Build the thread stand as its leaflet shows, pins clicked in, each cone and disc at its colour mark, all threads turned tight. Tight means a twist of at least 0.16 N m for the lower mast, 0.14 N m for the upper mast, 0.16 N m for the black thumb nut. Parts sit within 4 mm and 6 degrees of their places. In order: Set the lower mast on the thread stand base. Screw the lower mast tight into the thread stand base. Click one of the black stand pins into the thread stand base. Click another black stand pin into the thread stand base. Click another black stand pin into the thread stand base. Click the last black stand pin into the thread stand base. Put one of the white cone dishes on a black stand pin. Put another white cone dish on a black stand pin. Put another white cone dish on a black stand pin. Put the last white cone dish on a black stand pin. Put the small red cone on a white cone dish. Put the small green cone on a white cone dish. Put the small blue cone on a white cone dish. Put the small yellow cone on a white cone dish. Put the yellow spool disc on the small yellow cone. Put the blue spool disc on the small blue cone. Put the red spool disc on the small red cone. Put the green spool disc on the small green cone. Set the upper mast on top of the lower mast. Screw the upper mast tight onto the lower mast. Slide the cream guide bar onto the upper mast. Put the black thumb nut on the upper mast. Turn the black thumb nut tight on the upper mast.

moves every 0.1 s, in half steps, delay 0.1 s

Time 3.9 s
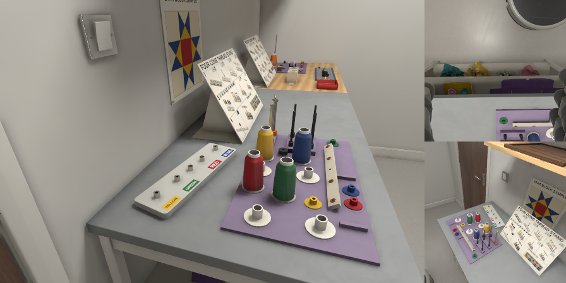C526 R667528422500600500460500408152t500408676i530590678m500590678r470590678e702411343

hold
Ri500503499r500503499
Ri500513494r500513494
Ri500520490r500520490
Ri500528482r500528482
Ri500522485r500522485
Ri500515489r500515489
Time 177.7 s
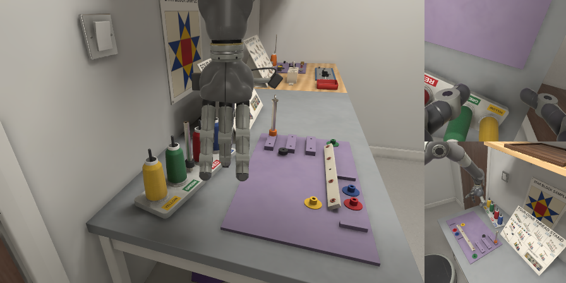C526 R508563370498600496488496401065t500455676i530624657m500543678r470621660e586431378

R605542488498520499500
R607542488498520499500
R604542489498520499500
R600542494500518500500r500504496
R590536497501514498500
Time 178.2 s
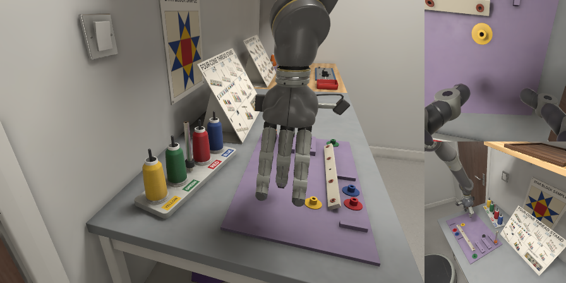C526 R538574367498600495468495405065t500455676i530624657m500543678r470622660e594423378

R569526501499508497500
R546516504498504499500
R522508505500502500500
hold
hold
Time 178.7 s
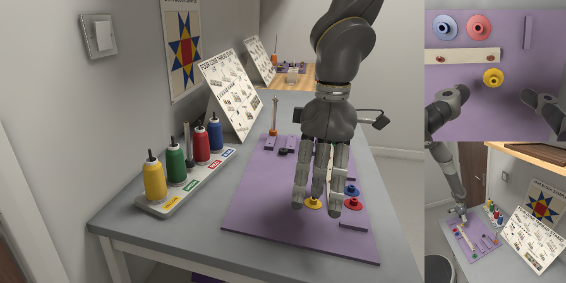C526 R554581368497600495460494408065t500455676i530624657m500543678r470622660e595421377

hold
R500504500t500505500m500495500r500503497
R500510500
R498512499
R500514500t500505500m500495500
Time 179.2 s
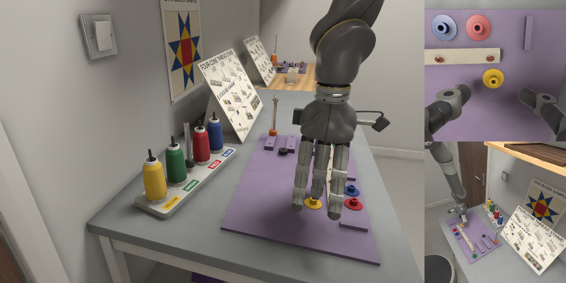C526 R554582367498600495461495408060t500457676i530624657m500540678r470621660e594422377

R500516500t500505500m500496500
R498516499t500505500m500495500
R498516499t500505500m500496500
R500516500t500505500m500496500
R502516501t500505500m500496500
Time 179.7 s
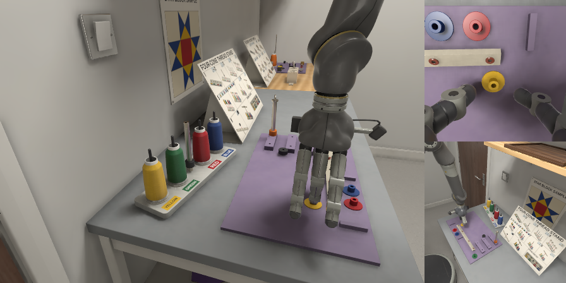C526 R554586367498600495460495408047t500463676i530624657m500534678r470621661e591425376

R500516500t500505500m500496500
R500514500t500505500m500496500
R500512500t500505500m500496500
R500510500t500505500m500496500
R500510500t500505500m500496500
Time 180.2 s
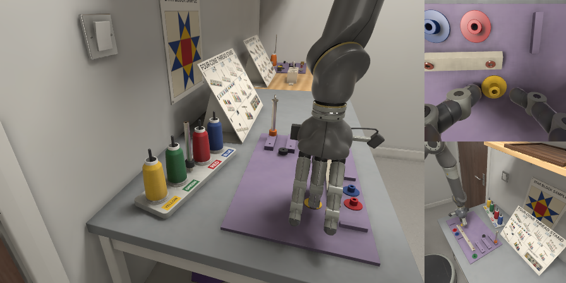C526 R554590367498600495460495408035t500470676i530624657m500529678r470621661e588428376

R500506500t500505500m500496500
R500504500t500505500m500496500
Rt500505500m500496500
Rt500505500m500496500
Rt500505500m500496500
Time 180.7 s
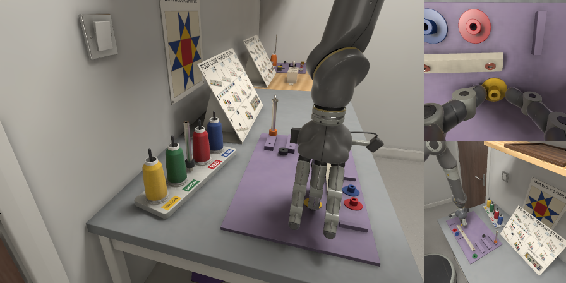C526 R554592367498600495461495408023t500477676i530624657m500523678r470621661e586429376

Rt500504500m500496500
Rt500504500m500496500
Rt500504500m500496500
Rt500501500m500499500
Rt500504498i500498502m500494497r500503498
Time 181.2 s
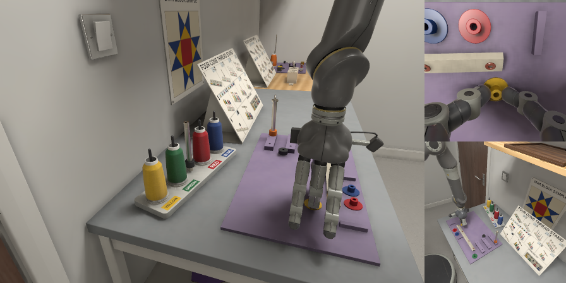C526 R554592367498600495461495408013t500482676i530624657m500518678r470621661e586429376

Rt500508497i500493506m500487495r500499501
Rt500511495m500483493r500494505
Ri500492506r500492506
Rt500511496i500492506r500491507
Rt500510496i500492506r500493505
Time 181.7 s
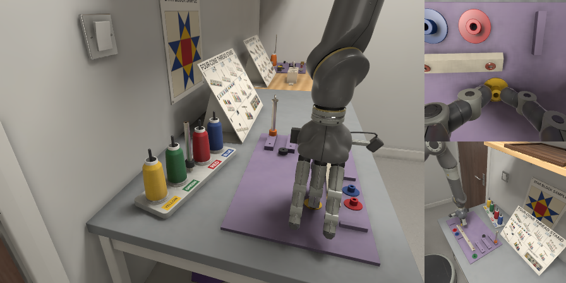C526 R554592367498600495461495408009t500484675i530617664m500516677r470615665e586429376

Ri500492505r500492505
Ri500492505
R498496499i500492505r500494504
R491480501500502500500i500492505r500494504
R477460503500504500500i500492505r500494503
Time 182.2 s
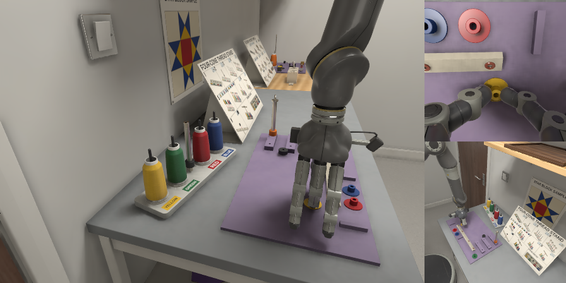C526 R553591367498600495460495408009t500484675i530605671m500516677r470606671e586429376

R448448506500506500500i500494503r500498501e529484519
R418444509500508500500e520494519
R399444514498510499500r500498501e505502509
R393446512498514499500i500498501r500498501e491510501
R391448511500514500500e483516495
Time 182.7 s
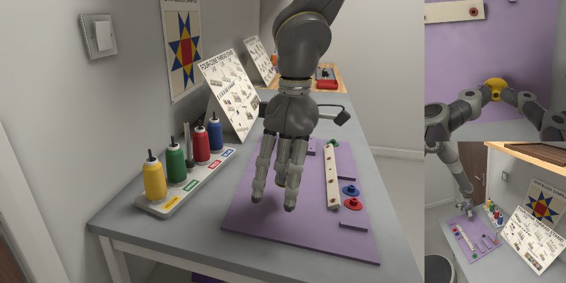C526 R534577370497600495453495412009t500484675i530597675m500516677r470601674e591426379

R391450513500514500500i500498501r500498501
R389452512500516500500
R389452512500516500500
R389452512500516500500
R388452514501514503500
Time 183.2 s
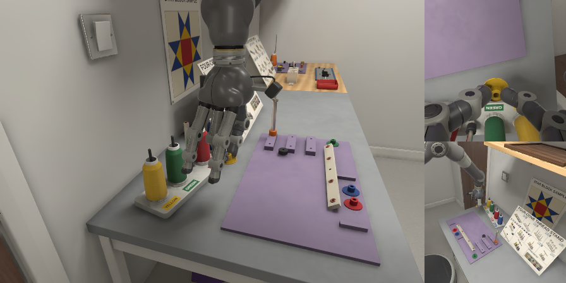C526 R503563373498600495441495420009t500484675i530596676m500516677r470599675e584432376

R391456513501514503500
R395458512502514501500
R408462511502510501500
R423470509501508503500
R429474509501508503500
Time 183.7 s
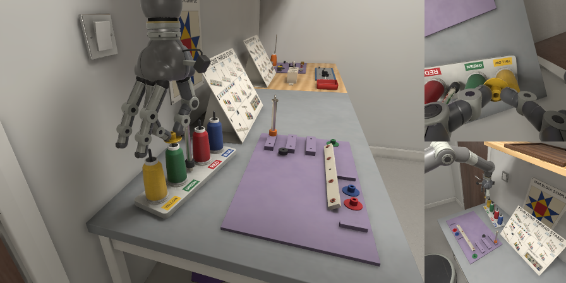C526 R475551376497600496432495427009t500484675i530596676m500516677r470599675e571446369

R435480510
R447488508502504501500
R468494504
hold
hold
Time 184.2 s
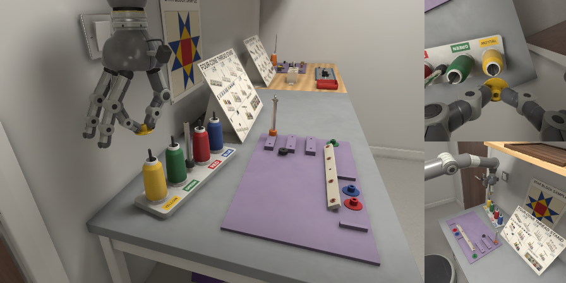C526 R462547377497600496429495430009t500484675i530596676m500516677r470599675e561464361

hold
R503512499
R507524494
R509532495
R508532497
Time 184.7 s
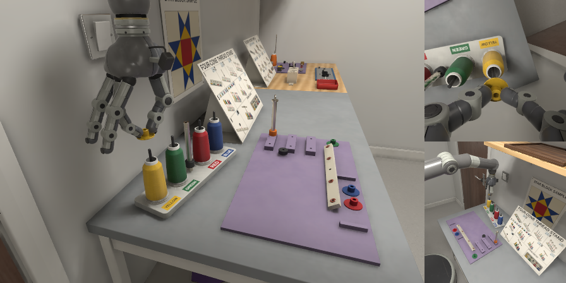C526 R463551377496600497429495430009t500484675i530596676m500516677r470599675e561464361

R503526497
R501518498
R500514500
R500512500
R500510500
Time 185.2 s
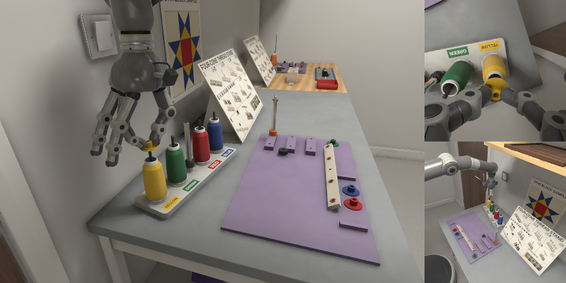C526 R464557376496600497429495430009t500484675i530596676m500516677r470599675e561465362

R500508500
hold
hold
hold
R500508500
R500516500
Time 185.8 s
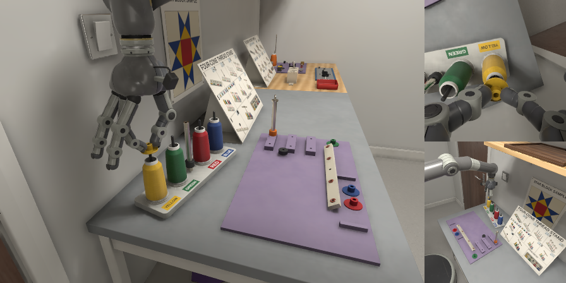C526 R464558376496600497429495430009t500484675i530596676m500516677r470599675e561466362

R500520500
R500520500
R502516501
R500510500
R500506500
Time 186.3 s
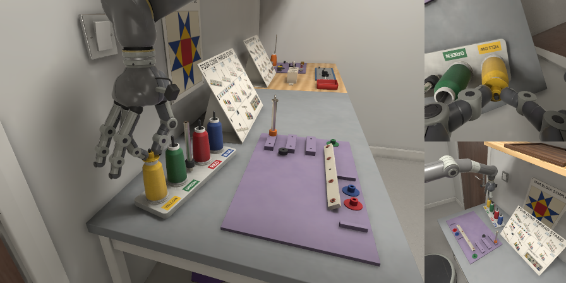C526 R464563376496600497429495430009t500484675i530596676m500516677r470599675e560468362

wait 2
Rt500505498m500492497
Rt500499500m500499500
R500500500t500498500m500501500
R500496500t500497500m500503500
R502480501t500497500m500504500
R508460501t500490500i500508496m500509500r500507496
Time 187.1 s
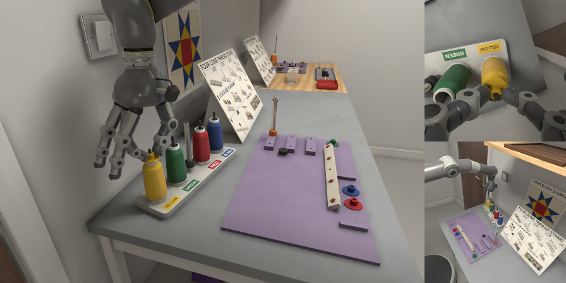C526 R464563376496600497429495430014t500481675i530596676m500518677r470599675e560468362

R530458502t500487500i500517490m500511500r500515491
R554466501i500517490r500516490e542414535
R572480500i500516489m500505501r500514490
R582492500i500514489r500511491
R590502499498498499500t500498501i500511491m500501501r500510492
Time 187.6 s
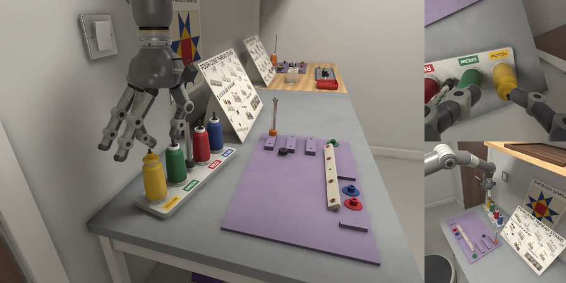C526 R474555377496600497429495430037t500469675i530613666m500530677r470614666e569450368

R600510501
R612516501t500499500i500504497
R619520500r500501499
R620522498
R619526500499498497500
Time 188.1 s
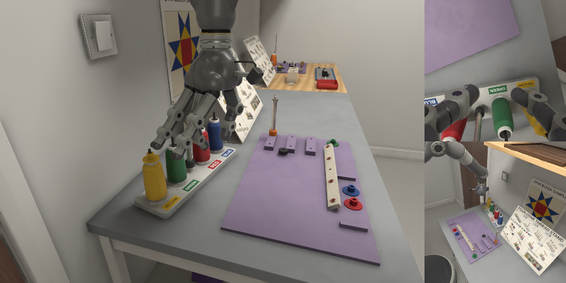C526 R503558377495600497429494430040t500467676i530625657m500531678r470624657e585430375

R617528501
R617528501r500502498
R617528499
R616530499500498500500
R615532500r500503497
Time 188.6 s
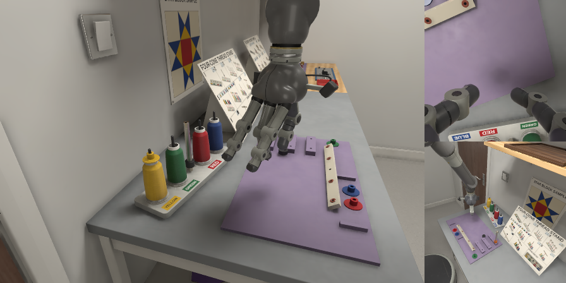C526 R535566377496600496430494429040t500467676i530625657m500531678r470623659e599418377

R616534503
R614534502499500497500
R608534500499498497500
R602536499
R581532499
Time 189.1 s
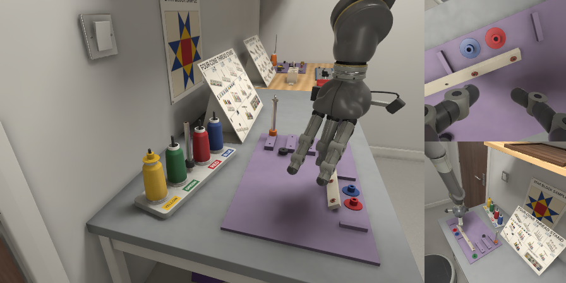C526 R567575377496600496431494428040t500467676i530625657m500531678r470622659e606414378

R553526498
R526514500
hold
R502500501
hold
